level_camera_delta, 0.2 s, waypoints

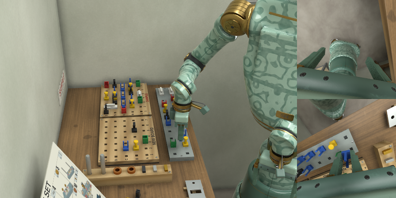R 124 872 1169, 0 100 -1, -13 -1 -99, 21. L 401 875 891, 0 100 0, -85 0 52, 110. Base. Camera 1774, 0 52 85, 100 0 0

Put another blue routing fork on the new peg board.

R450500510501539500479 L500499500 B500500500
